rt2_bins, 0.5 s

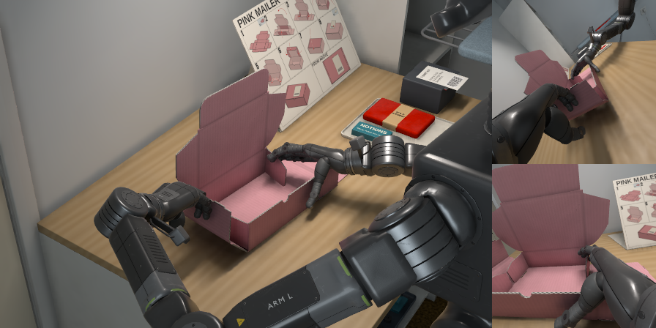R 483 -78 50, 35 70 -63, 94 -26 24, 96, tips 15 -26 114, 21 121 115, 7 121 116, -15 123 112, -29 118 92. L 496 197 99, 5 -39 -92, -12 91 -39, 41, tips 15 -16 125, 23 -75 125, 6 -70 123, -10 -40 66, -21 -39 59. Base. Camera -301 944 1044, 54 -60 -59, -75 -67 0

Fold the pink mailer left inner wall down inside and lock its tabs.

0 128 127 128 128 128 128 0 128 128 128 128 128 128 126 126 129 129 126 129 128 128 128 126 73 122 108 125 106 122 129 128 128 128 126 128 128 124 129 128 128 128 128 128 128 128 128 128
